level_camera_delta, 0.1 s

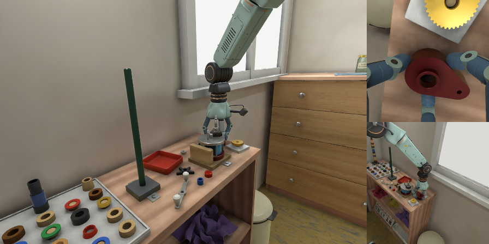R 123 270 659, 1 100 0, -85 1 -52, 47, tips 0 -31 146, 28 16 146, -28 17 146. Base. Camera 289, -1 28 96, 100 5 0

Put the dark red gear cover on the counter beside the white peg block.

R500500500500500500502t500498500i502501500m498501500 B500500500
